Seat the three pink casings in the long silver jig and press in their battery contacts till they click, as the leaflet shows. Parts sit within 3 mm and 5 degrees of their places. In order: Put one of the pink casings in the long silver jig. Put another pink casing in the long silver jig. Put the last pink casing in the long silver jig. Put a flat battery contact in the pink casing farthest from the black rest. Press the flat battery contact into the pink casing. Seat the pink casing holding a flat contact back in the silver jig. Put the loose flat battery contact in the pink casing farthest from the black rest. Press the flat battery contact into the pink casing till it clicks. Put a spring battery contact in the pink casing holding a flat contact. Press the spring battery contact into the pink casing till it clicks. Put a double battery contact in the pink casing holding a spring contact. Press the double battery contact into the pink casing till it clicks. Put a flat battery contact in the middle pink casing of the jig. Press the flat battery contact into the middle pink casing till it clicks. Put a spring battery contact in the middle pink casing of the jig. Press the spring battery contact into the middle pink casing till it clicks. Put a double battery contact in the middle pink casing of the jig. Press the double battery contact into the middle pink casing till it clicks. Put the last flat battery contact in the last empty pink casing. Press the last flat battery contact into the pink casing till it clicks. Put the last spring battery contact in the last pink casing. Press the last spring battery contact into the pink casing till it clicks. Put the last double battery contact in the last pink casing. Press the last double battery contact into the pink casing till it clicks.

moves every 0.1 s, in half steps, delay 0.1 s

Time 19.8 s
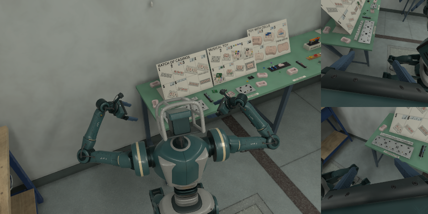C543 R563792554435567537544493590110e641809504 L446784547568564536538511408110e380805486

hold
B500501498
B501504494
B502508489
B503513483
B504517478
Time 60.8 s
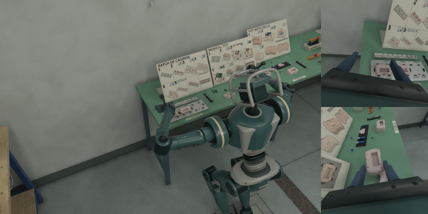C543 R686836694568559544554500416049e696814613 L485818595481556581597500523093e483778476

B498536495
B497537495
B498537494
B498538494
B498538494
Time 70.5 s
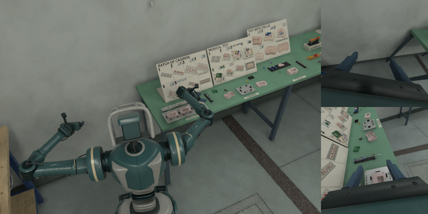C543 R564832631575558532539501408067e558799547 L348818563497556583600500504093e325778447

B506474500
B505479501
R499498498 B503486501
B502493500
hold
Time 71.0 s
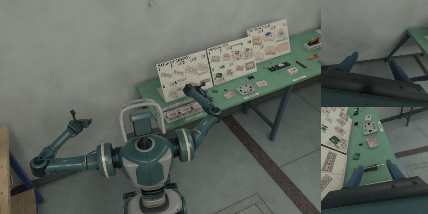C543 R573832636575558532539501408067e568799551 L357818567496556583600500505093e335778451

hold
hold
hold
R497500499500498500460
R487500498500492500460
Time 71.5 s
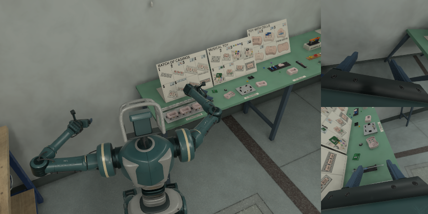C543 R573832636574558533540501408063e568799551 L357818567496556583600500505093e335778451

R473502498500486500460
R456502497500476500468
R442502494500468500500
R438502491500466500500
R435502494500464500500
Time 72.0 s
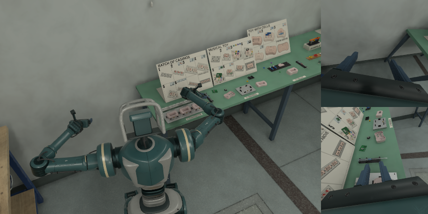C543 R560832634565558550561501420022e572800548 L357818567496556583600500505093e335778451

R435502494498464501500
R434502492498464501500
R434502492500464500500
R434502492500464500500
R432502493500466500500
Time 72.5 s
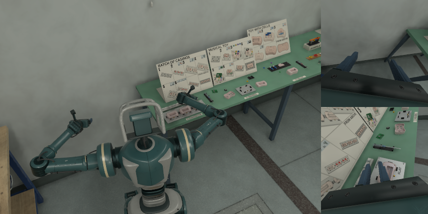C543 R544833632547558567582500443022e574800546 L357818567496556583600500505093e335778451

R432502493500466500500
R433502490500464500500e505492497
R433502490499464503500
R432502488498464501500
R432502488500464500500
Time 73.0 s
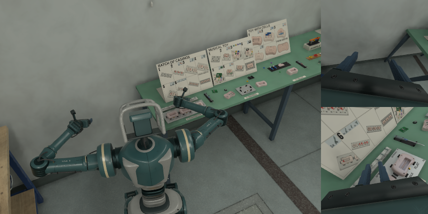C543 R525833630522558579596500473022e576800545 L357818567496556583600500505093e335778451

R432502488500464500500
R433502487500464500500
R430502487501464502500
R430502487499464503500
R432502486498462501500
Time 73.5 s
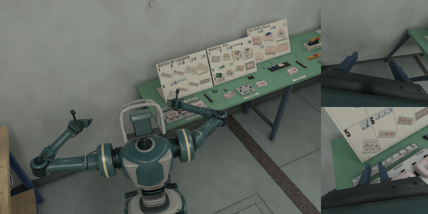C543 R506834627494558581600500507022e575801545 L357818567496556583600500505093e335778451

R434502485500464500500e494492506
R435504486500466500500
R440508488500468500500
R462520493500480500500
R483528496500490500500
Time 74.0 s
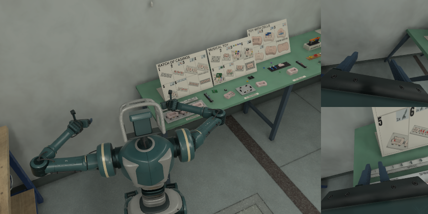C543 R489835623469558575592500538022e573800547 L357818567496556583600500505093e335778451

R494520499
hold
hold
R502508499
R503516501
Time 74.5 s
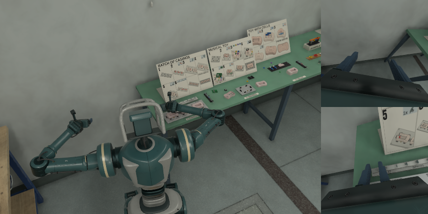C543 R488839623467558574591500540022e572802547 L357818567496556583600500505093e335778451

R503518501
R501516502
R501514502502500499500
R503514501
R502510499
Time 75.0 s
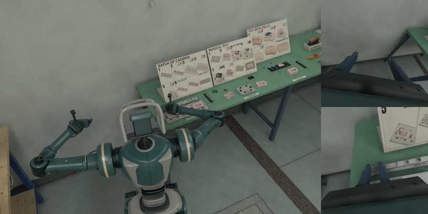C543 R488843623468558575591499540022e572804547 L357818567496556583600500505093e335778451

hold
hold
R500500500500500500478
hold
hold
hold
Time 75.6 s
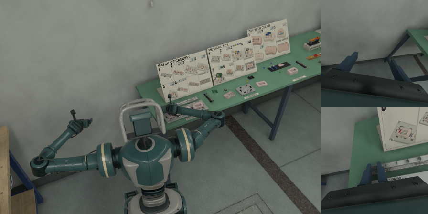C543 R488844623468558575591499540012e572805547 L357818567496556583600500505093e335778451

hold
hold
R500496500
R500482500
R503468498
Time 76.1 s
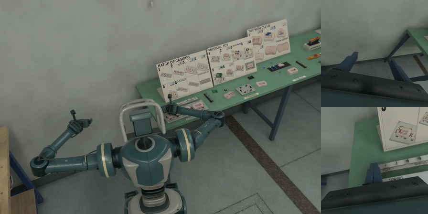C543 R488844623468558575592499540000e572805547 L357818567496556583600500505093e335778451

R522466482
R543474464
R558486450e557478443
R564496444
R562500445
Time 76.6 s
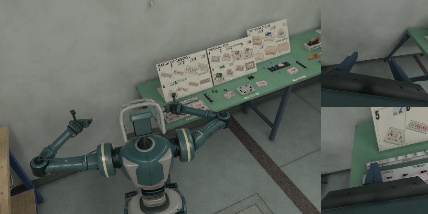C543 R497837616468558575592499540000e581800539 L357818567496556583600500504093e335778451

R555502452
R538506467
R522510482
hold
R502504499
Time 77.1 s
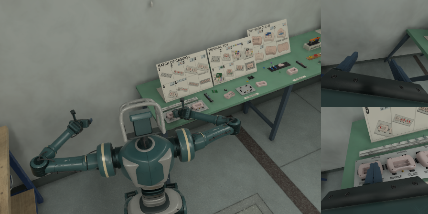C543 R509838605468558575592499540000e591797525 L357818567496556583600500505093e335778451

hold
R500500500
R500500500
R498506501
R498512501
R500512500
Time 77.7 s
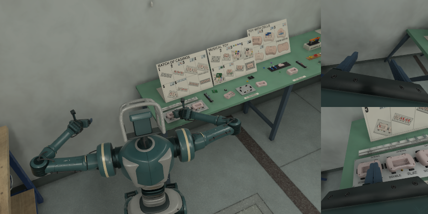C543 R509839605468558575591499540000e591798524 L357818567496556583600500505093e335778451

R500510500
R501508502
R501506502
R502504499
R502504499
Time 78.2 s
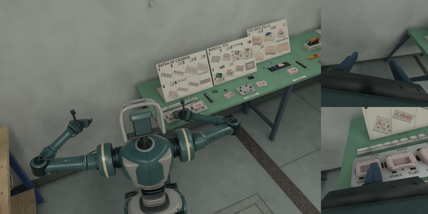C543 R509842605468558575591499540000e590798525 L357818567496556583600500505093e335778451

R502504499
R501506502
hold
R500502500
hold
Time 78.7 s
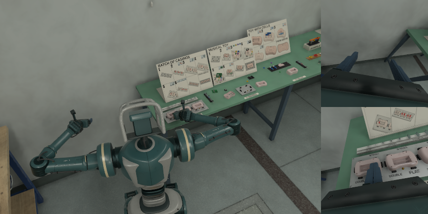C543 R510843605468558575591499540000e590799525 L357818567496556583600500505093e335778451

hold
R500500500500500500522
hold
hold
hold
hold
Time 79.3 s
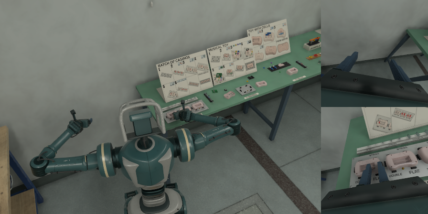C543 R510843605468558575591499540022e591799525 L357818567496556583600500505093e335778451

hold
R502500503496500500500
R506498510488498500500
R508496514482498497500
R507498512478498495500
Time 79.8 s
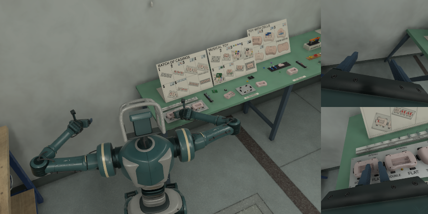C543 R511842607468564570591501541022e590798526 L357818567496556583600500505093e335778451

R506502506482498494500
R501506502
R500506500
hold
hold
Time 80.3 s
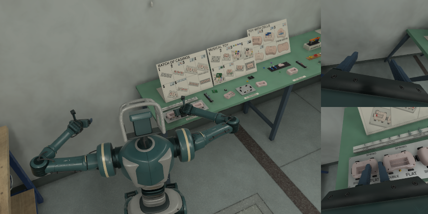C543 R512843608469570564591503542022e589797528 L357818567496556583600500505093e335778451

hold
hold
hold
hold
R502500499501500494500
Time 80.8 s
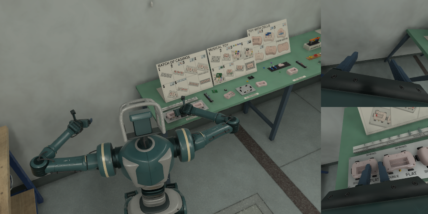C543 R512843608469570564591503542022e589797528 L357818567496556583600500505093e335778451

R503500501504500491500
R501502502504500491500
R503506501
R504508500501500497500
R507512500
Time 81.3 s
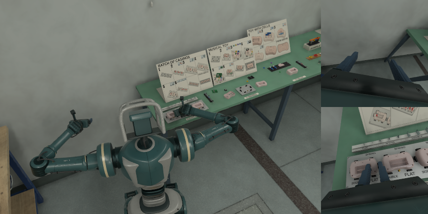C543 R512844608472570566591496542022e588798529 L357818567496556583600500505093e335778451

R508518502
R513524502501502497500
R514530500
R516534499
hold
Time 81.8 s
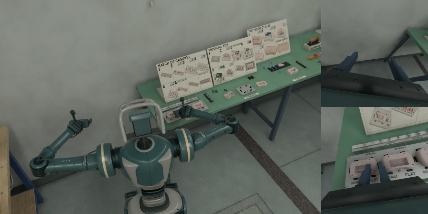C543 R512844608471568568590496543023e589798527 L357818567496556583600500505093e335778451

hold
R507514500490502499500
R501498502488502503500
R498488501492502505500
R498484501496502505500
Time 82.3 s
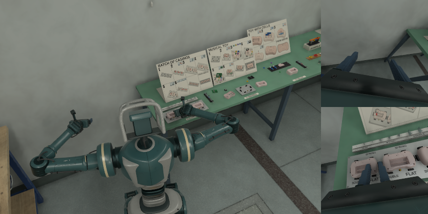C543 R512844608469570564591501542022e589798528 L357818567497556583600500504093e335778451

R498490501
hold
hold
hold
R500500504502498499500
R500502507501496497500
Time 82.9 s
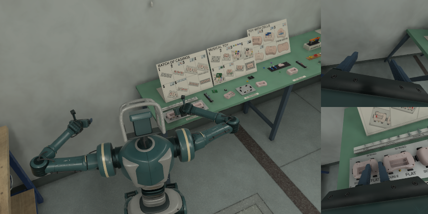C543 R511842608468570564591503542022e589797528 L357818567496556583600500505093e335778451

R500506504
R501506502
R500502500
R500496500
R501494494
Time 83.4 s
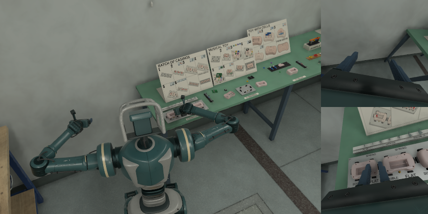C543 R512843609468571563590502543022e589797528 L357818567496556583600500505093e335778451

R504498488
R505504492
R502508496
R500502500
R498494501
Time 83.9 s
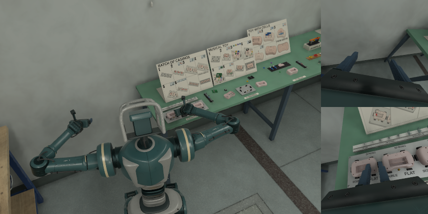C543 R512843607468571563590502543022e589797527 L357818567496556583600500505093e335778451

R495494503e499492506
R493500504
R496504505
R500508500
hold
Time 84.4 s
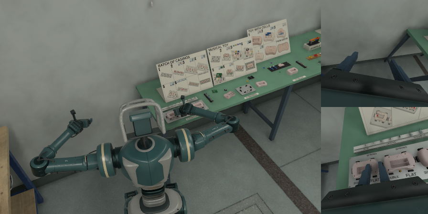C543 R511843608468571563590502543022e589797528 L357818567496556583600500505093e335778451

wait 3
R501502502
R501502502505500492500
R501502502508500486500
R503502501504500488500
R504506500501500494500
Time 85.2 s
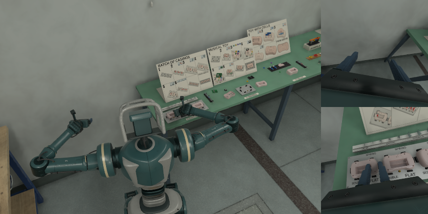C543 R511844608472570565590496543022e588797529 L357818567496556583600500505093e335778451

R504510500501500497500
R507514500
R510520501
R514526500
R516530499498502497500
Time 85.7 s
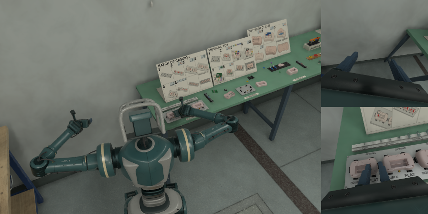C543 R511844608473570566590494544023e588797529 L357818567496556583600500505093e335778451

R517534501
R517536501
hold
hold
R510516501490502499500
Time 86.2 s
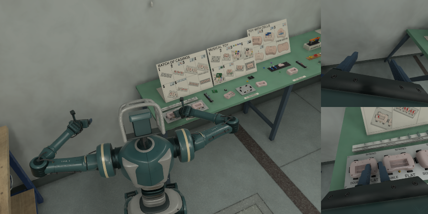C543 R511844608471568568590494544023e589798528 L357818567497556583600499505093e335778451

R503498501489502505500
R500490500492502505500
R500484500497502502500
R498490501498500501500
hold
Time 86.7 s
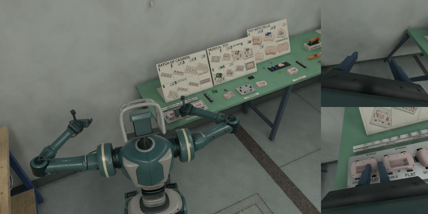C543 R512842608469571564590501543022e589797528 L357818567496556583600500504093e335778451

hold
hold
R499500503
R500502507499502503500
R500504504
R500506500
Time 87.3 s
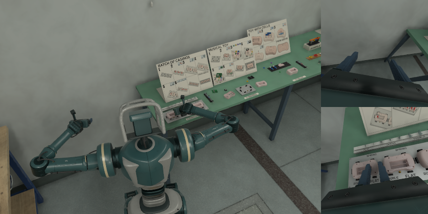C543 R511843609468571563590502543022e589797528 L357818567496556583600500505093e335778451

R500502500
R500496500
R503494493
R505498490
R505504492
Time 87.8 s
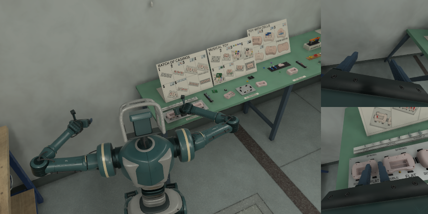C543 R512842608468570563590502543022e589797527 L357818567496556583600500505093e335778451

R501508497
R499502498
R500494500
R497494502
R494500506
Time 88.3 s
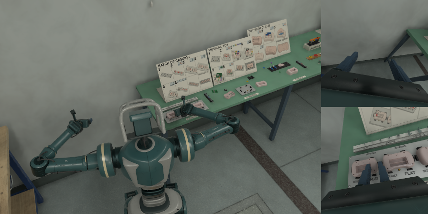C543 R512842607468570563590502543022e589797527 L357818567496556583600500505093e335778451

R495504503
R498508501
hold
hold
hold
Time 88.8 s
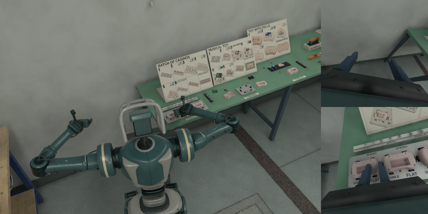C543 R511843608468570563590502543022e589797528 L357818567496556583600500505093e335778451

hold
R500502500501500497500
R503502501504500491500
R503502501508500486500
R503502501507500489500
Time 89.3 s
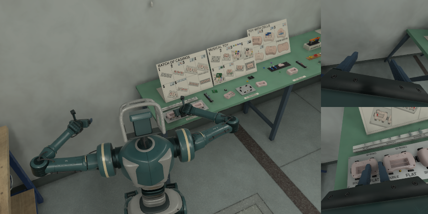C543 R511844608471571565590497543022e588797529 L357818567496556583600500505093e335778451

R503506501501500494500
R504510502501500497500
R507514500501500497500
R510520501
R513526502
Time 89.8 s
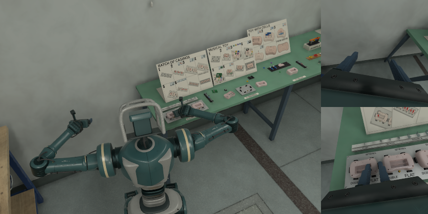C543 R511844608473569567590492544023e588798529 L357818567496556583600500505093e335778451

R514530500
R517534501
R519536500
hold
hold
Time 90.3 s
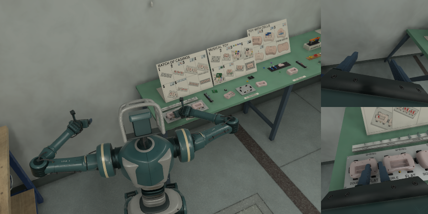C543 R511844608471567568590493544023e589798528 L357818567496556583600499505093e335778451

R509514499490504499500
R502498499486504504500
R500488500492502505500
R500484500496500505500e502488499
hold
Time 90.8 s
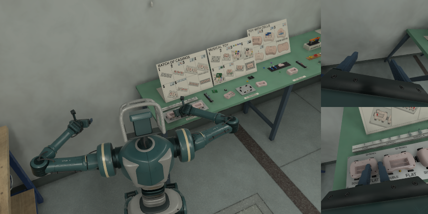C543 R512844608470570565590499543022e589798528 L357818567496556583600500504093e335778451

R500498500
hold
hold
R500500504
R501500506499500503500
R500504504
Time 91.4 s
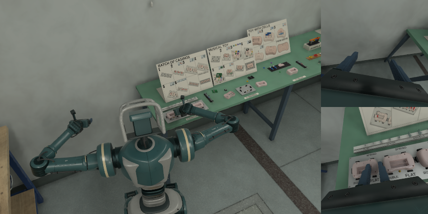C543 R511842608469571564590501543022e589797528 L357818567496556583600500505093e335778451

R501506502
R500502500
R502496499
R503494493
R505498490
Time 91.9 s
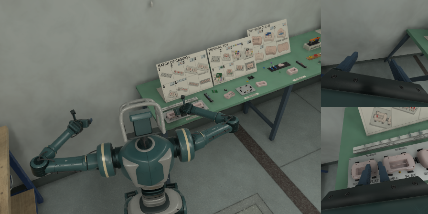C543 R512843608468570563590502543022e589796528 L357818567496556583600500505093e335778451

R505504492
R501508497
R499502498
R498496501
R497496502
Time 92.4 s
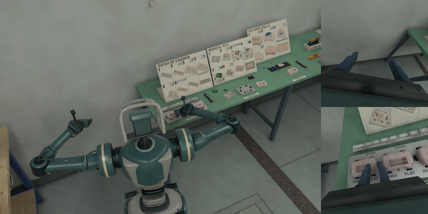C543 R512843607468570563590502543022e589796527 L357818567496556583600500505093e335778451

R493500504
R495504503
R498506501
hold
R500502500
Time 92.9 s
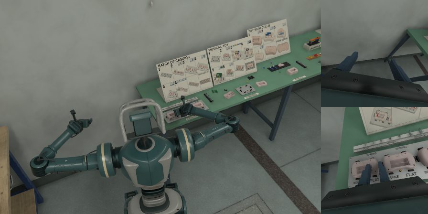C543 R511843608468570563590502543022e589797528 L357818567496556583600500505093e335778451

hold
hold
R503500501504500491500
R504500502507500484500
R502502503506500487500
R501506502
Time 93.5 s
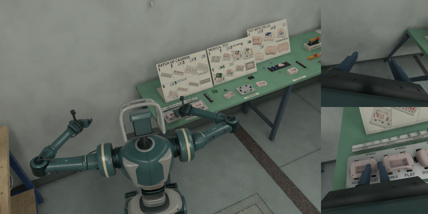C543 R512843608472571565590496543022e588797529 L357818567496556583600500505093e335778451

R503510501
R504512500501500497500
R509520499
R511528498
R513534499
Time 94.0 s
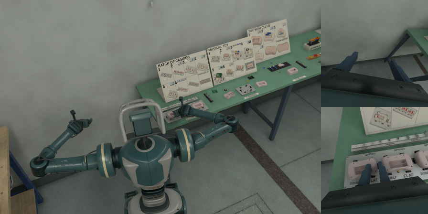C543 R512844608474569567590492543022e588798529 L357818567496556583600500505093e335778451

R513538499
hold
hold
R506516499489502502500
R499498498485502507500
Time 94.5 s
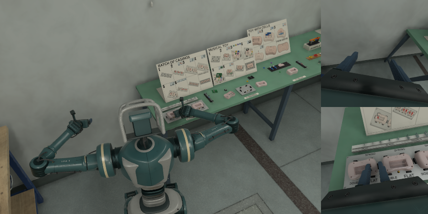C543 R512844608472568568590493544022e589798528 L357818567496556583600500505093e335778451

R497490499492500505500
R497488499498500501500
hold
hold
hold
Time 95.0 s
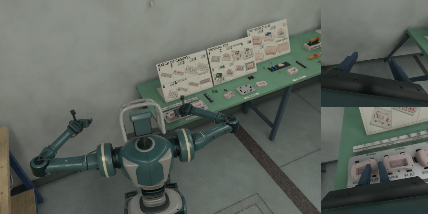C543 R512842608470571564590499543022e589797528 L357818567496556583600500505093e335778451

hold
R497486499
R497474499
R497472499
R500478500
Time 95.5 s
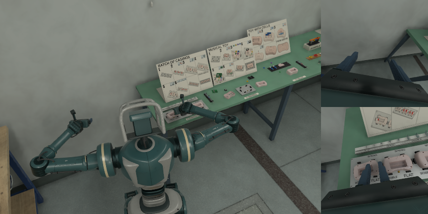C543 R511838608470571564590499543022e589796528 L357818567496556583600500505093e335778451

R500486500
hold
hold
hold
R485498491501492502540
R471494483504486502540
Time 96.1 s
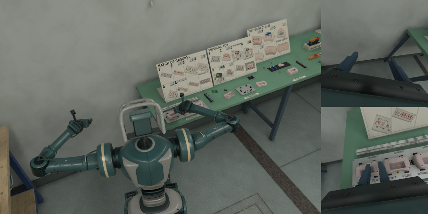C543 R511836608470571564590499543022e589796528 L357818567496556583600500505093e335778451

R467492481504486502540e499494503
R471494483504488502540
R485496491503492501540
R495500496500496500540
R500500500500500500533
